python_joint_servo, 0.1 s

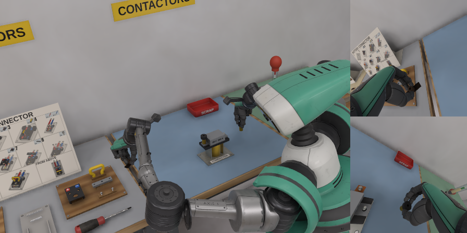R joints 149 74 -119 138 -110 100 -76, 451 -282 92, 1 0 -100, 70 -71 0, 19, tips 15 30 124, 24 62 125, 6 64 125, -10 40 60, -21 40 55. L joints 122 45 -94 88 76 -68 43, 675 180 122, 0 -1 -100, -100 7 0, 8, tips 15 -35 124, 23 -58 125, 6 -56 125, -10 -43 56, -22 -42 51. Torso joints 119. Base. Camera -110 856 896, 54 -67 -51, -81 -58 -9
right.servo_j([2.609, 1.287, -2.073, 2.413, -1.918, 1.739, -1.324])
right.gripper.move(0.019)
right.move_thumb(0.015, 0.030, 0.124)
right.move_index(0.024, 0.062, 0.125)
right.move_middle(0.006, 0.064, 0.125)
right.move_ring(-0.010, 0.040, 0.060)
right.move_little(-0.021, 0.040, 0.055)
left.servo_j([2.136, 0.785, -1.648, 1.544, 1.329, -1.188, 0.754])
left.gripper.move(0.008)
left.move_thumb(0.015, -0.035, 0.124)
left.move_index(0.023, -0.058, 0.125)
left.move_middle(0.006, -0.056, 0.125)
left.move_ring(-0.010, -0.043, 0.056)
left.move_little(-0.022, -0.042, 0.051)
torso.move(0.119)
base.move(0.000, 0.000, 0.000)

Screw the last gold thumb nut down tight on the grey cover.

right.servo_j([2.621, 1.383, -1.904, 2.398, -1.823, 1.605, -1.811])
right.gripper.move(0.004)
right.move_thumb(0.016, 0.042, 0.121)
right.move_index(0.022, 0.055, 0.123)
right.move_middle(0.006, 0.058, 0.123)
right.move_ring(-0.010, 0.040, 0.058)
right.move_little(-0.021, 0.040, 0.053)
left.servo_j([2.132, 0.783, -1.650, 1.539, 1.329, -1.184, 0.752])
left.gripper.move(0.000)
left.move_thumb(0.015, -0.045, 0.121)
left.move_index(0.022, -0.051, 0.122)
left.move_middle(0.006, -0.051, 0.123)
left.move_ring(-0.010, -0.044, 0.055)
left.move_little(-0.021, -0.042, 0.051)
torso.move(0.120)
